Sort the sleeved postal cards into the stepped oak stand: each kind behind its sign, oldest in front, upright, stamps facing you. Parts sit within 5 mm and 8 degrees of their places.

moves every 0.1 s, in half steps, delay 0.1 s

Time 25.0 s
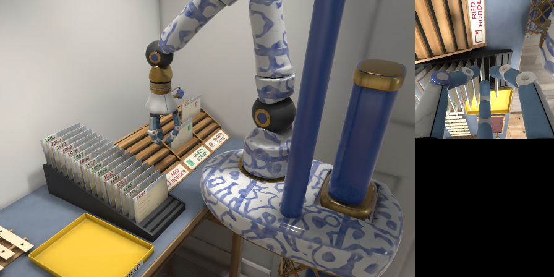C528 R473628474501600498555498416018t500483646i514509646m486509646e533512465

R485542398501442503500
R486552407501458503500
R491556433500476504500
R495552462500490504500
R497532484
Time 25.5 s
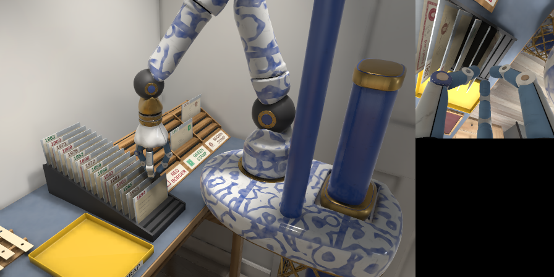C528 R470640449499600500587501451018t500483646i514509646m486509646e521515465

hold
R500500500
R501500503500500500500
R499500502
R500502500
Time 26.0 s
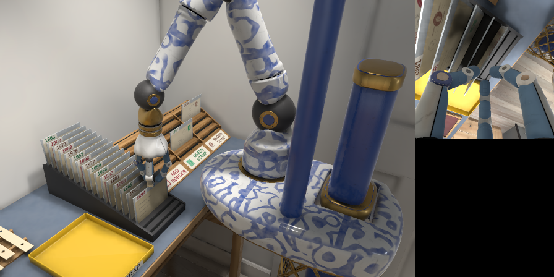C528 R470644447498600501588502452018t500483646i514509646m486509646e517517465

R501512496504500506500
R503524493507500511500t500502500i499499500m501499500
R505524491503500510500t500502499i497498499m503498499
R508520495t500501500i499499500m501499500
R509516499t500504501i497498501m503498501
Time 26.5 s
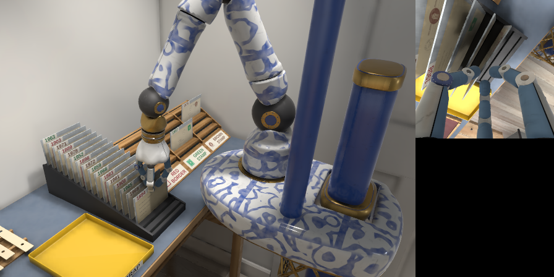C528 R470648446493600503588507452016t500484646i513508646m486508646e515517462

R505512498t500503501
R501506498t500504500i497498500m503498500
Rt500506500i495497500m505497500
R499498502i495497500m505497500
R499496502t500501500
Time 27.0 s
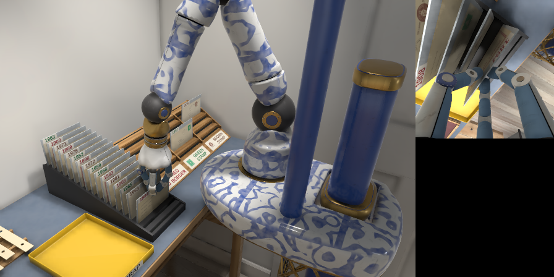C528 R471651446493600503588507452007t500489647i510506647m490506647e513518462

R500492500t500501499i496497499m502499499
R500484500t500506497i495496497m505496497
R500468500t500510495i492494494m508494494
R502448501t500512494i490493493m511493493
R503422503m510493493
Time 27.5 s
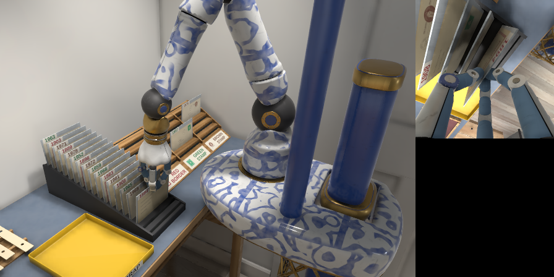C528 R471647446493600503588508452001t500490647i506505647m493505647e517516462

R508400507498504499500t500510495i490493493m510493493
R513392516497524497500
R516396525497546497500
R517412534496568499500
R516432542498584499500
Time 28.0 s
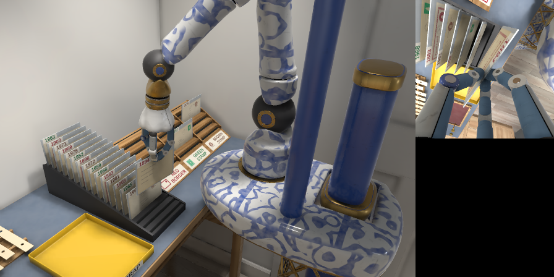C528 R473623449494600503579507438000t500491647i506504646m494504646e541510456

R512450554498592499500
R505462560498592499500
R498472563498592499500
R492480566498590499500
R485488567500590500500
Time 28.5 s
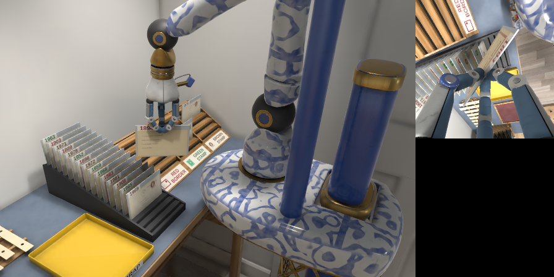C528 R476610463496600504511505401000t500491647i506504646m494504646e550510451

R481494568500590500500
R477500566499590502500
R474504565501590503500
R470510562501590503500
R470514562501592503500
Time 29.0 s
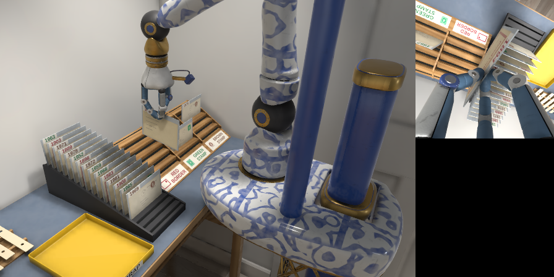C528 R471609480500600505435503424000t500491647i506504646m494504646e541510459

R469520559501592503500
R470526557501592503500
R471534553501590503500
R474542552501588503500
R477556551503582503500
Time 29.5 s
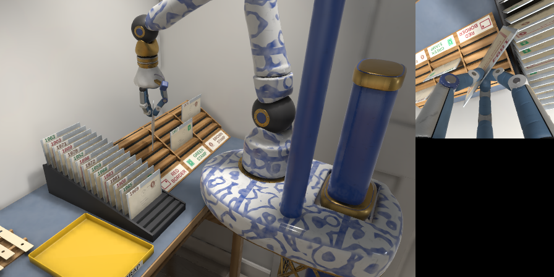C528 R463615495502600504400503496000t500491647i506504646m494504646e529513471

R479566545504572501500
R484564530504548501500
R492550516501524503500
R498528506501508503500
hold
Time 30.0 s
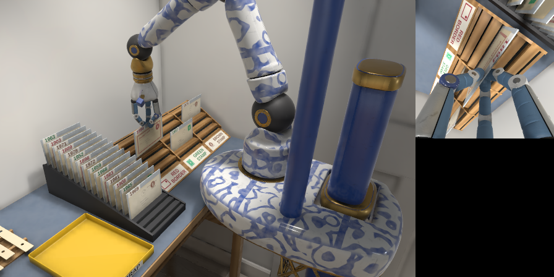C528 R458630505504600504412502548000t500491647i506504646m494504646e517519480

hold
hold
hold
R502502501498500499500
R503506499496498499500
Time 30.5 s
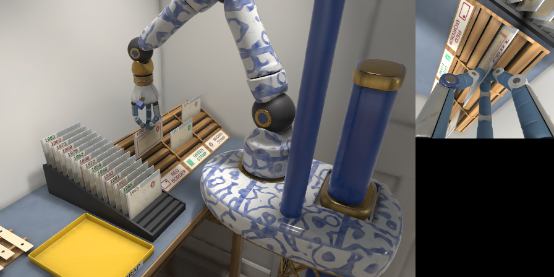C528 R458631505503600504412501548000t500491647i506504646m494504646e517520480

R502512501
R500516500
R499514497
R497510497
R498510499497500501500
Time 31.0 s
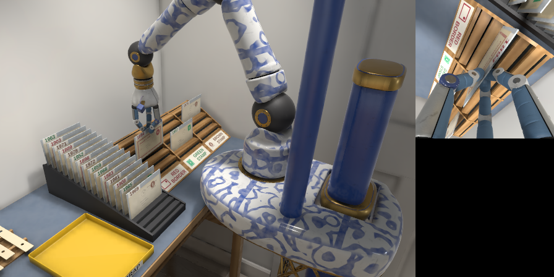C528 R458635505504600502412502547000t500491647i506504646m494504646e516521481

R498512506497500503500
R498514510498500510500
R500514511500500517500
R502516507503500520500
R501522503507500520500
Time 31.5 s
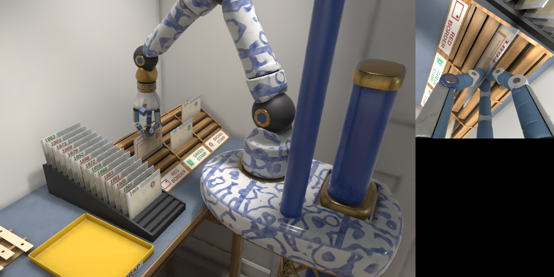C528 R457638506496600501412495547000t500491647i506504646m494504646e516521483

R500522500510500519500
R500518500509500516500
R500510500507500511500
hold
hold
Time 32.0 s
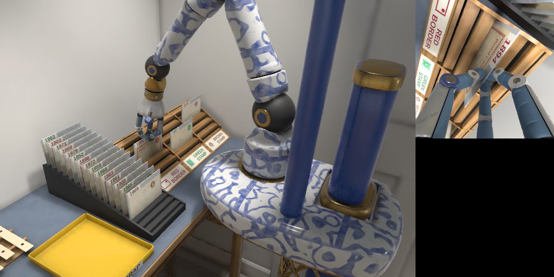C528 R457643507483598508414481547000t500491647i506505646m494505646e518520482

hold
R497500501t500508496i492494495m508494495
Rt500502498i499498497m502498497
R497498503t500494500i506502500m494502500
R497494503t500492500i509504500m492504500
R497482501t500493500i509504501m492504501
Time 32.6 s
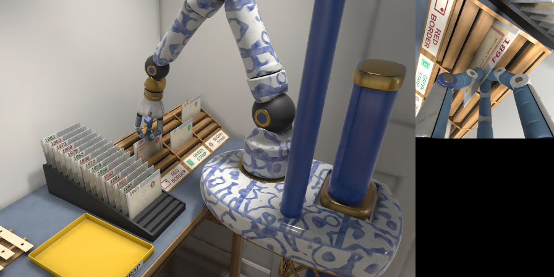C528 R457642507482598508414481547006t500487647i508505646m491505645e518520482

R501468496i506503501
R504450484499500497500t500499500i502501501m498501501
R504438465497500497500
R505442440498500495500
R508454417496500492500
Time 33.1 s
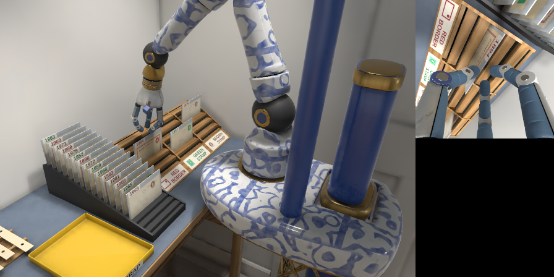C528 R457631502484598507413482547019t500483647i515509647m485509647e524516477

R509474403496500492500
R510490399496500492500
R511502397496500492500
R510512399494500493500
R510522399494500493500
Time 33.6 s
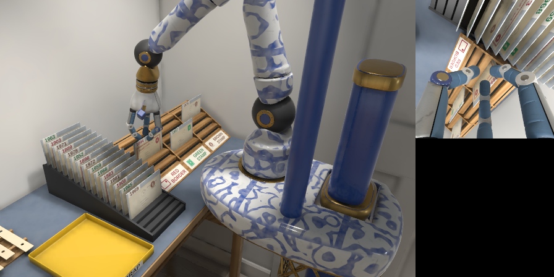C528 R460627477490599505412489547019t500483647i515509647m485509647e529513466

R509532403494500493500
R507544408496500492500
R506554421496500492500
R506556445496500494500
R503550469
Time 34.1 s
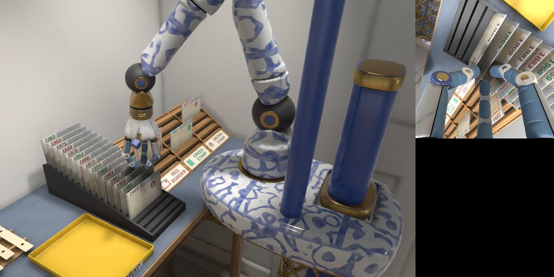C528 R463638453497600502412496548019t500483647i515509647m485509647e521515463

R500530487
R501510496498500499500
R502500501
hold
R500502500
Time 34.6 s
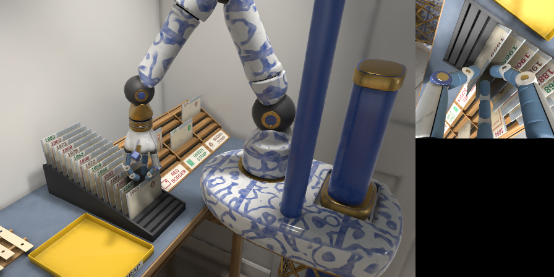C528 R463643451498600501412498548019t500483647i515509647m485509647e515517463

R501512503
R502524505t500502500i498499500m502499500
R504526501t500503499i495497498m505497498
R508522496t500502500i497498500m502499500
R508516496t500504500i495497500m504497500
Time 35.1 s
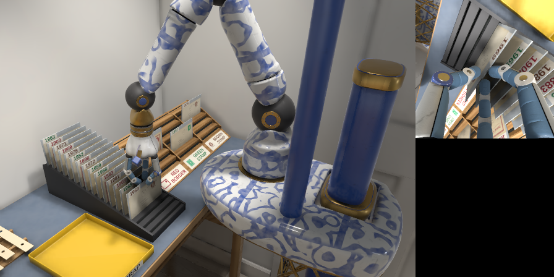C528 R464648451498600501412498548013t500485646i512507646m488507646e512519464

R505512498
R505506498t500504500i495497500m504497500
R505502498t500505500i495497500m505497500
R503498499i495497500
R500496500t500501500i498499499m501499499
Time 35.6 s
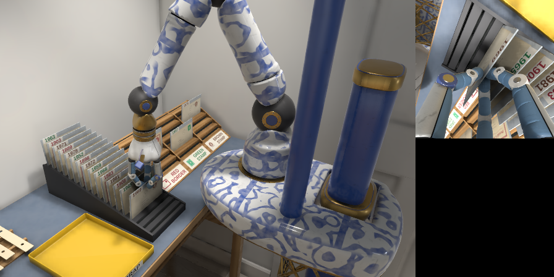C528 R465650450498600501412498548003t500489647i507505648m492505647e510519463

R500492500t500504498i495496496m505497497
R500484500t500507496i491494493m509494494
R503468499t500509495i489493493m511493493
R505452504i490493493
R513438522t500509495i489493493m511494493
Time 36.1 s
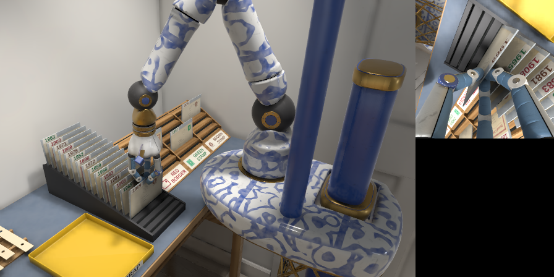C528 R465645450498600501412498548000t500490646i505504646m494504646e514518463

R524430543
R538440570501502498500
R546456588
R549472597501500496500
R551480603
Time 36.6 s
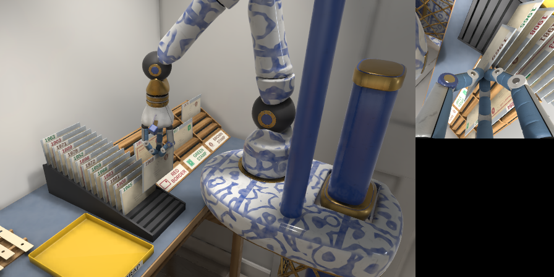C528 R474630466498600501412498548000t500490646i505504646m494504646e532511462

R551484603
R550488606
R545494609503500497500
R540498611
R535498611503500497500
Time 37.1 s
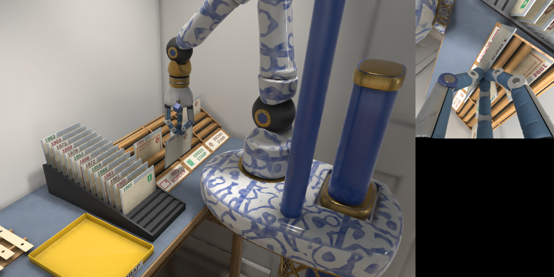C528 R486627493499600501412499548000t500490646i505504646m494504646e540510462

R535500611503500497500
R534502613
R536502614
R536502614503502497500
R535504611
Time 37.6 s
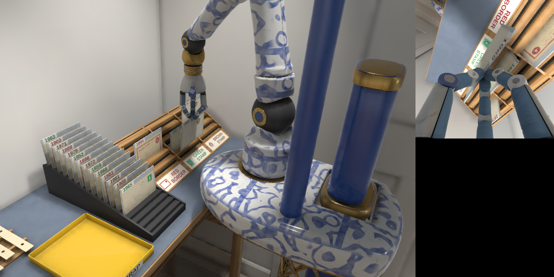C528 R495627522500600502412499548000t500490646i505504646m494504646e537512472

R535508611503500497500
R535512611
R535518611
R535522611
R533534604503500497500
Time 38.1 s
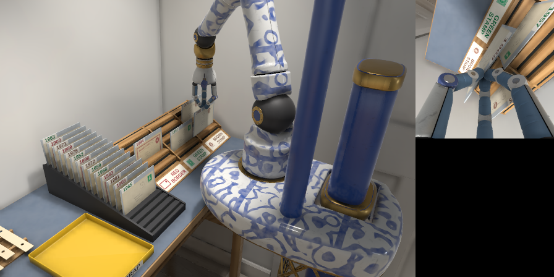C528 R504630551502600502412500548000t500490646i505504646m494504646e532518489

R530544590e496542573
R519548563
R511544534
R503528514
R500510504
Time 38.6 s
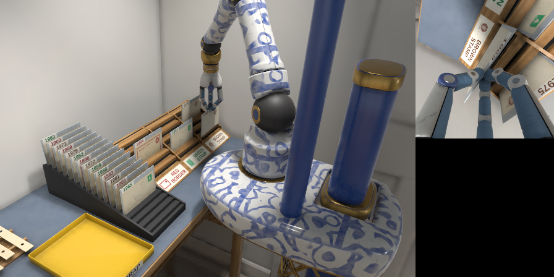C528 R509640567503600503412501548000t500490646i505504646m494504646e531527505

hold
hold
R500494500503500499500
R502492501
R501502498
